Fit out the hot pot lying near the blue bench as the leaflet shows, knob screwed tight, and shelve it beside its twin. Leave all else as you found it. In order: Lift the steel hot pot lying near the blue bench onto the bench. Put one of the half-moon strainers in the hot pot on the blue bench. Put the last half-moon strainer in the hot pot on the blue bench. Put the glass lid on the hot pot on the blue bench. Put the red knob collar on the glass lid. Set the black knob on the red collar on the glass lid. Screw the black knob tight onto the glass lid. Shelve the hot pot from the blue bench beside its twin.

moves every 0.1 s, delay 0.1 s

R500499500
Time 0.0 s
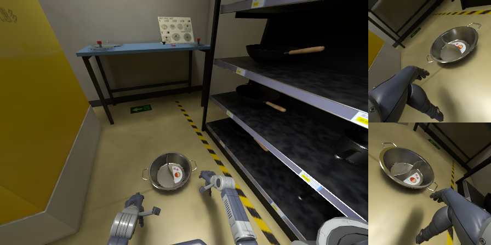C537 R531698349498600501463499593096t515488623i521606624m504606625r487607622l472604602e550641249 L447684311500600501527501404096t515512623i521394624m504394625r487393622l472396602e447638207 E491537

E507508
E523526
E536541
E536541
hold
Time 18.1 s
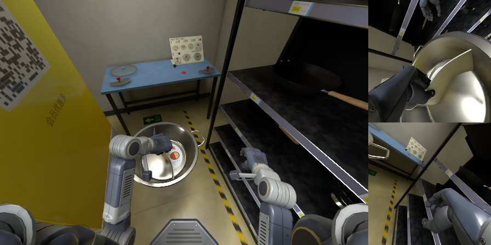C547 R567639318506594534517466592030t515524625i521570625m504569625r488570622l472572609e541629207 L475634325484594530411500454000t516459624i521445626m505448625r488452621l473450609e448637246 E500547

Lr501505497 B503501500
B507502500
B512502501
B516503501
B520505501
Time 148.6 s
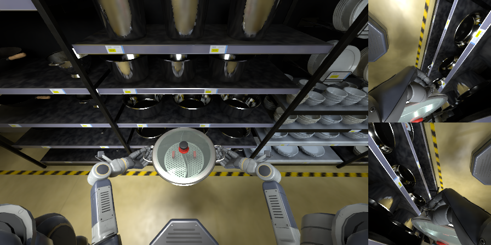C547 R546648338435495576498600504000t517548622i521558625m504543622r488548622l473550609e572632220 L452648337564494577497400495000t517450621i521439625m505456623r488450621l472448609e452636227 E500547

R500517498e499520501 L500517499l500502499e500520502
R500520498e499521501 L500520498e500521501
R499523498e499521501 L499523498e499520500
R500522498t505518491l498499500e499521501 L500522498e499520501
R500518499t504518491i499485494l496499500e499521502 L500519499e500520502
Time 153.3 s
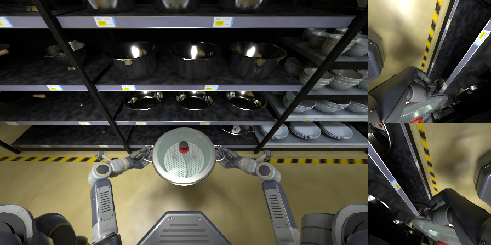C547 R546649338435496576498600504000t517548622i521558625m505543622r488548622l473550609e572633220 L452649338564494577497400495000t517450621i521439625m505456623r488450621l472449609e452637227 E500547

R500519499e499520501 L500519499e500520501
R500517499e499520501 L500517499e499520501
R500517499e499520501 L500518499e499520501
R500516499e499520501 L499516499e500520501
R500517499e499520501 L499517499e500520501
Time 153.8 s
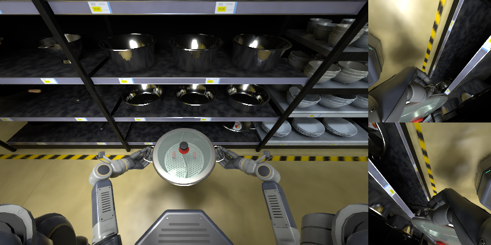C547 R546650338435496576498600504000t517548622i521558625m505543622r488548622l473550609e572633220 L452650338564494577497400495000t517450621i521439625m505456623r488450621l472449609e453637227 E500547

R500517499e499520501 L500517499e499520501
R500519499e499520501 L500519499e499520501
R500518499e499520501 L500518500e500520502
R500517499499500502500e499520501 L500517500499500499500e500520502
R500516499e499520501 L499516499e499520501
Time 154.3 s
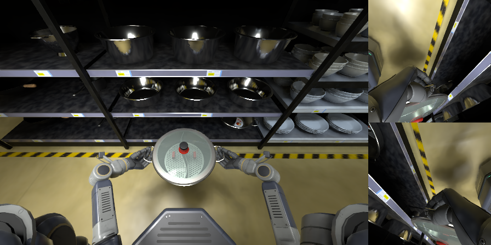C547 R546650338435496576498600504000t517548622i521558625m505543622r488548622l473550609e572633220 L452650338564494577497400495000t517450621i521439625m505456623r488450621l472449609e453637227 E500547

R500516499e499520500 L499516499e499520501
R500518499e499520500 L500518499e500520501
R500518499e499520500 L500518500e500520501
R500517499e499520500 L500517499e500520501
R500517499e499520500 L499517499e500520500
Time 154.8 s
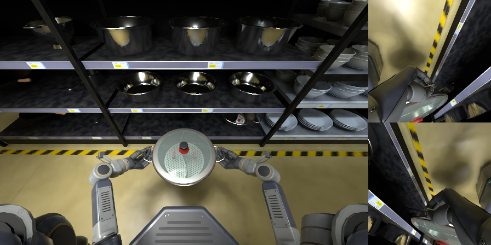C547 R546650338435495576497600504000t517548622i521558625m505543622r488548622l473550609e572633220 L452650338564494577497400496000t517450621i521439625m505456623r488450621l472449609e453637227 E500547

R500517499e499520500 L500517499e499520500
R500517499e499520500 L500517500e500520501
R500517499e499520500 L500517500e500520501
R500517500e499520501 L499518499e500520500
R500517500i499483493r501495498l500498499e499520501 L500517499t499485493i499513496l497501499e500520500
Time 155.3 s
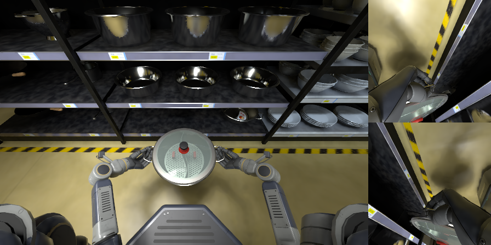C547 R546650338435495576497600504000t517548622i521558625m505543622r488548622l473550609e572633220 L452650338564494577497400496000t517450621i521439625m505456623r488450621l472449609e453637227 E500547

R500517499e499520500 L499517500e500520501
R500517499e499520500 L500517500e500520501
R500517499e499520500 L500517500e500520500
R500517499e499520500 L500517499e499520500
R500517500e499520500 L500517499i500514495l498503500e500520500
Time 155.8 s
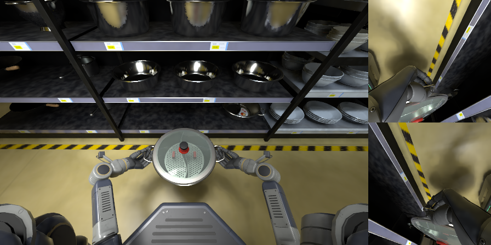C547 R546650338435495576497600503000t517548622i523557625m505543622r488548622l474549609e572633220 L452650338564494577497400495000t517450622i521439626m505456623r488450621l472448609e452637227 E500547

R500515500i497483493r501495497l498499500e499520500 L500515499e500520501
R500511500e499520501 L499512500e499520502
R500507499e499515500 L499508500e499515502
R499503499e499507500 L499503500t500485492i499513496l498501500e500507501
Re500502500 L500499500e500502500
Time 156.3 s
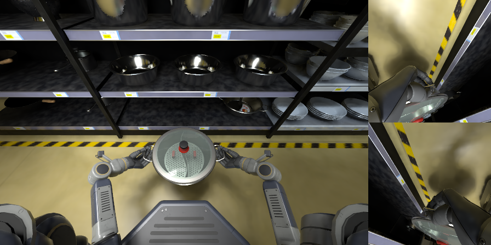C547 R546648338435495576497600503000t517548622i519558626m505543622r488549622l473550609e572632221 L452648337564494577497400496000t517450622i522439626m505456623r488450621l472449609e452636227 E500547

hold
hold
hold
R500503499 L500502500
R500507499i500483493l498499500 L500507500
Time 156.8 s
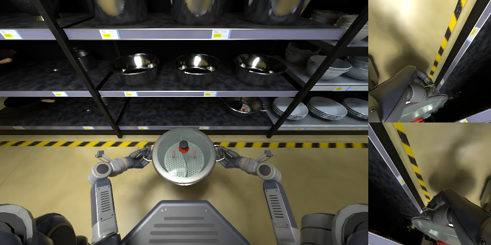C547 R546649338435495576497600503000t517548622i519558626m505543622r488548622l473549609e572632221 L452648338564494577497400496000t517450621i522439626m505456622r488450621l472448610e452636228 E500547

R500514500500500501500 L500514500t499485492i499513495l499502499
R500520500 L500520499
R500523500t501518491i501484494l496499500 L499523500499499499500
R500522500 L499522500
R500516499500500501500t502518491i501484493l497499500 L500516500
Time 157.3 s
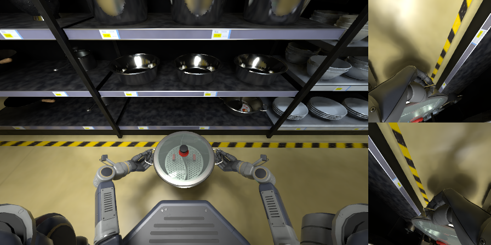C547 R546660338435495576497600504000t517548622i520558626m505543622r488548622l472550609e571632220 L452660338564495577497400496000t517450621i522439626m505456622r488450621l472449609e453636227 E500547

R501509499i500483493 L500509499
R501503500r501495498l498497499 L500503499
Rl499497499
L499498500l500503499
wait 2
B506500500
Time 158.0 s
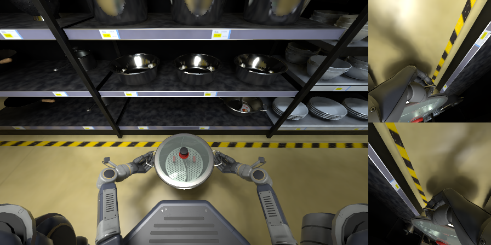C547 R546663338435495576497600504000t517548622i521558626m505543622r488548622l473550609e571632220 L452663338564495577497400496000t517450621i522439626m505456622r488450621l473449609e453636226 E500547

B516499500
B528499500
B538499500
B546498500
B553498500
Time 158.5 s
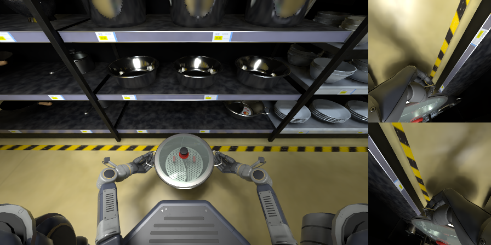C547 R546663338435495576497600504000t517548622i521558626m505543622r488548622l473550609e571632224 L452663338564495577497400496000t517450621i522439626m505456622r488450621l473449609e453636230 E500547

B559498500
Rl499498499 B563498500
B564497500
B563497500
B561498500
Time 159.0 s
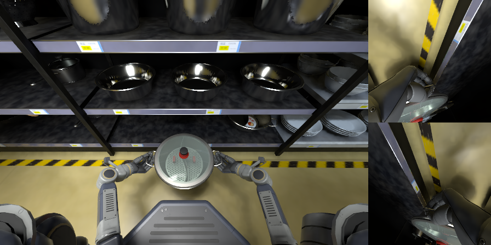C547 R546663338435495576497600504000t517548622i521558626m505543622r488548622l473549609e571632224 L452663338564495577497400496000t517450621i522439626m505456622r488450621l473449609e453636230 E500547

B557498500
B551498500
B542499500
B533499500
Rt503518491i498482492l499499500 B523499500
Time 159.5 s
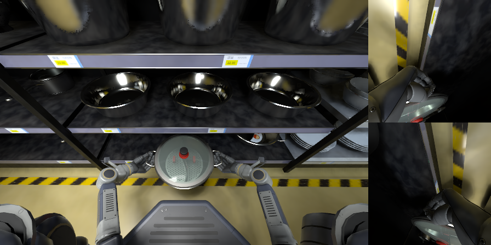C547 R546663338435495576497600504000t517548622i521558626m505543622r488548622l473549609e571632222 L452663338564495577497400496000t517450621i522439626m505456622r488450621l473449609e453636228 E500547

B512499500
hold
Rt502520490i502484494l496499500
R500498499
Rl498499500
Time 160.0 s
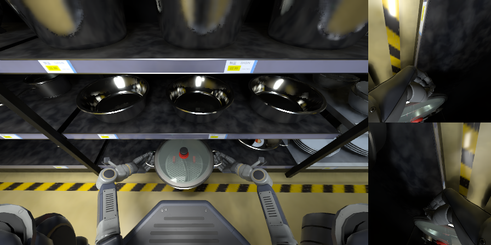C547 R546663338435494576497600505000t517548622i520558626m505543622r488548622l473550609e571632220 L452663338564495577497400496000t517450621i522439626m505456622r488450621l473449609e453636226 E500547

Rt500520490i499483493l500498499
hold
hold
L500498500
Re491503501
Rt501520490l499499500e485504502
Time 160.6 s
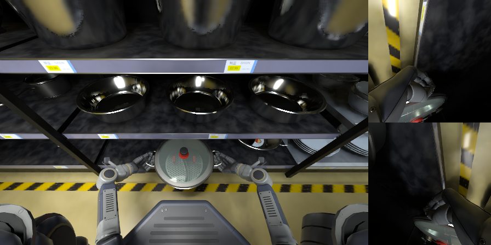C547 R546663338435495576497600504000t517549622i522558626m505543622r488548622l474550609e569633221 L452663338564495577497400496000t517450621i522439626m505456622r488450621l473449609e453636226 E500547

Re485504502
R500499504 L500499503t500485493r500503499l499502499
R501500508500500501500 L501500508500500499500
R502502516501500501500t502520489i498482492 L502502517501500499500
R504504524501501501500 L503505524501500499500
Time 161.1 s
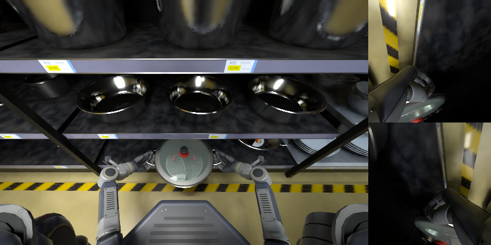C547 R547664342435494576497600505000t517549622i521558626m505543622r488548622l474550609e561635226 L452664342564494577497400495000t517450622i522439626m505457622r487450621l473449609e451637229 E500547

R504505528501501501500 L503505529501500499500
R503505529 L503504531501500499500
R503503530 L503502532
R503499532500500502500 L503500532
R504497533 L503498532
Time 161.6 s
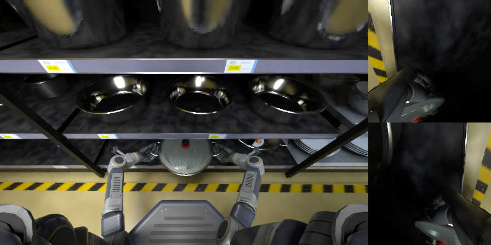C547 R549667359436492576497600507000t516549622i520558626m505543622r488549622l473550609e536634254 L454667359564492576496400493000t517450622i522439626m505457622r487450621l473449609e445637243 E500547

R504497533 L504498533
R504497533 L504498533
R504497532 L504498532
R504497531 L504498530t501484492r501504498l498502500
R504498529 L503498528
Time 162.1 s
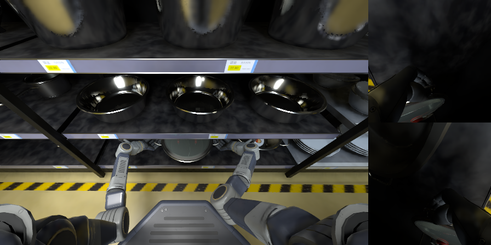C547 R551668377436492576496600507000t516549622i520558626m505543622r488549622l473550609e537627275 L457668377564492576496400493000t517450622i522439626m505457622r487450621l472449609e440634260 E500547

R503499522t503520490r501494497l499499500 L502499523
R502501515 L501501516
R501502510498500501500 L500502510498499499500
R500503506 L499502506
R500503504498500501500 L499502505498500500500
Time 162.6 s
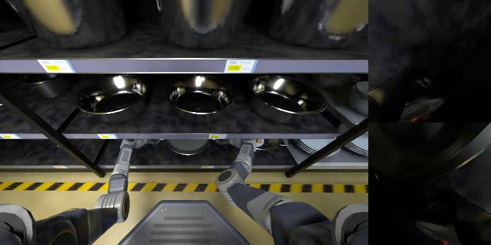C547 R552670385436493576496600506000t517549622i520558626m505543622r488549622l473551610e542622283 L457670385564493576496400494000t517450622i522439626m505457622r487450621l472449609e439631269 E500547

R500502504 L499503504
R500500504499500501500 L500501503498499499500
R501500502498500501500 L500501502
R501500500
Rt502520489i500484493m500498499r501495497l496499500 L499501499499500499500
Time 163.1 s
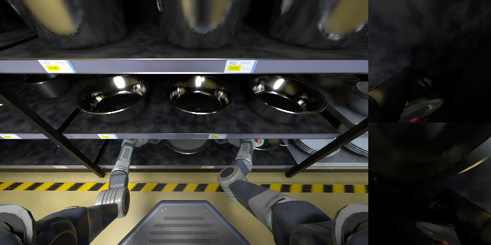C547 R552671388436495576497600504000t517549622i520558626m505543622r488548622l473551610e543621286 L457671388564495577497400496000t517450622i522440625m505457622r488451621l472449609e439629272 E500547

L499501499
Ri500484494l497498499
R500501499500501500500t502517491i500486495r500497498l499498499 L499502499500500500500t501485493i499510497r500502499l499501500
Rt501507497i500494498m500499500r500499499l499499500 Lt500494497i499504499m500501500r500501500
R501500499t500499500i500501500m500501500r500501500l499501501 Lt500501500i500499500m500499500r500499500l500499500
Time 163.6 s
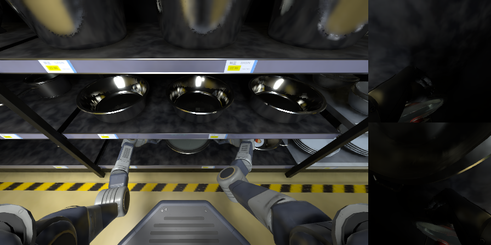C547 R552671388436495577498600505000t517548622i520558626m505542622r488548621l472550609e543621286 L457671388564494576497400495000t517451622i522440626m505457622r487451621l472449609e439629272 E500547

Rt500498500i500502500m500502500r500502501l499503500 L500501498t500502500i500498500m500498500r500498500l501499499
Rt500497500i500503500m500504500r500504500l500502500 L500500498t500502500i501497500m500496500r500496500l500497500
Rt500496500i500504500m500505501r500505500l499504500 Lt500504500i501496500m500495501r500496500l501497500
Rt499487502i500511500m501520505r500516501l500517500 Lt499516502i500490500m501482503r500488500l499486500
Rt498480502i501517499m500525504r500519501l500519500 L500502499t498522502i499486499m500477503r500484501l499485500
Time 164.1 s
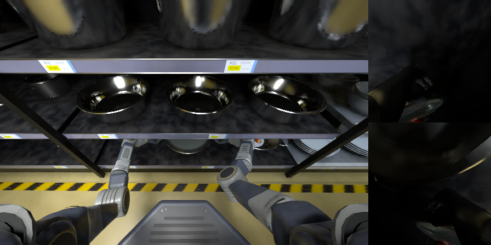C547 R552671388436495577497600504000t517543622i520564626m505550623r488556622l471559610e543621286 L457671388564494577497400496000t518457622i523433626m505450623r487445621l473443609e439629272 E500547

R499501498t498482502i501510500m499518502r500514500l501511499 Lt498518502i499492500l500488500
R499501499t499489501i501501500m499509500r500507499l501506499 L501501499t499510501i499500500m499490501r500491501l500491500
R499501499i500495500m499504500 Lt499505501i499505501r500496500
Ri500496500 L500501499i500504500
R500501499t500499500 L500501499m499499500
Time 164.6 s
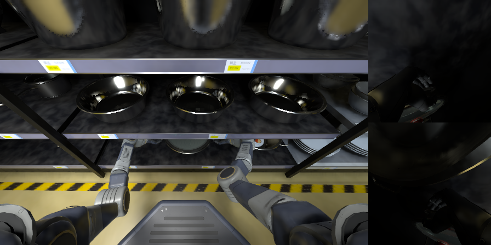C547 R552672387436495577497600504031t515524624i521571625m504570625r488571622l472573609e543621286 L457672388564495576497400496032t515476625i521429626m505431625r487430622l472428609e439629272 E500547

R501500498 L499500497
R502499495 L498499495
R503499490 L496499490
R505500486 L494499486
R507499481 L494501481
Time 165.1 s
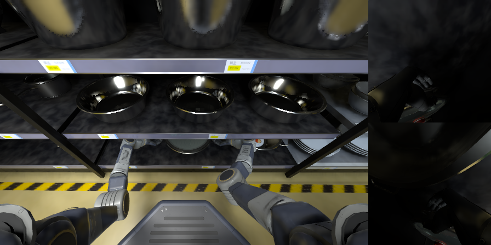C547 R554672384436495577497600504031t515524624i521570625m504570625r488571622l472573609e542623283 L456672383564495576497400496032t515477625i521429625m504430625r487429622l472428609e439631268 E500547

R506499477 L494500478
R504499473 L495499473
R503500469 L496499469
R503500466 L497500466500500500500
R503500465 L497499465
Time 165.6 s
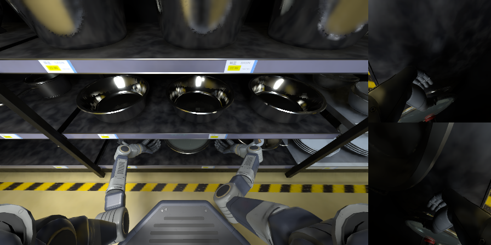C547 R556672368436495577497600504031t515524624i521570625m504570625r488571622l472573609e539630269 L453673368564495577497400496032t515477625i521429625m504430625r487429622l472428609e442636253 E500547

R502499463 L498499463
R501499461 L499500461
R500500460 L499500461
R500501460 L500499461
R501499463 L500499463
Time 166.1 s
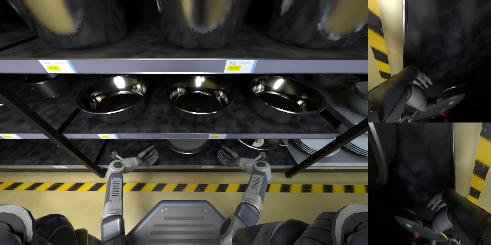C547 R557673346436495577497600504031t515524624i521570625m504570625r488571622l472573609e544637243 L452672346564495577497400496032t515477625i521429625m504430625r487429622l472428609e449637234 E500547

R501498466e553496436 L500500466
R500499467e547489446 L500500467
R500501464e534485453 L500499465
R500500463e523483459 L500499464
R500500470 L500500471
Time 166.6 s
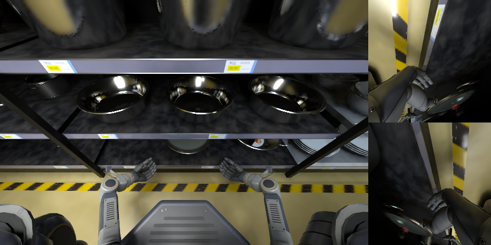C547 R557672327436495577497600504031t515524624i521570625m504570625r488571622l472573609e566631214 L452672327564495577497400496032t515477625i521429625m504430625r487429622l472428609e457634219 E500547

R499500480 L500500482e511495490
R499500490 L500500491
hold
hold
hold
R500499500
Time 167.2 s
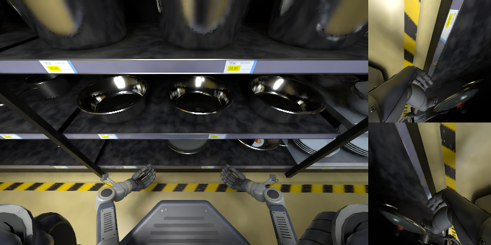C547 R557672322436495577497600504031t515524624i521570625m504570625r488571622l472573609e568628209 L452673322564495577497400496032t515477625i521429625m504430625r487429622l472428609e460632216 E500547

hold
L499500501
hold
hold
hold
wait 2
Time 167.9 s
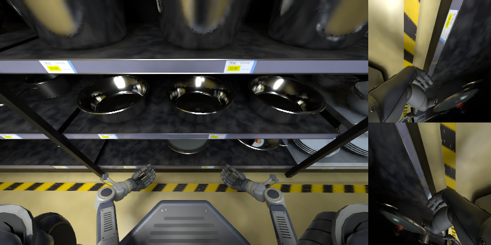C547 R557672322436495577497600504031t515524624i521570625m504570625r488571622l472573609e568628209 L452673322564495577497400496032t515477625i521429625m504430625r487429622l472428609e460632216 E500547

hold
hold
hold
hold
hold
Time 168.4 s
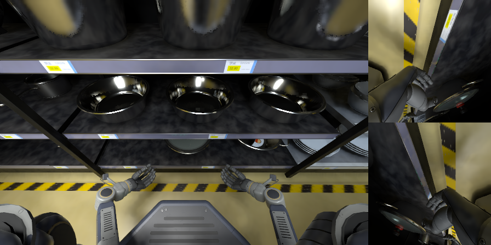C547 R557672322436495577497600504031t515524624i521570625m504570625r488571622l472573609e568628209 L452673322564495577497400496032t515477625i521429625m504430625r487429622l472428609e460632216 E500547

done
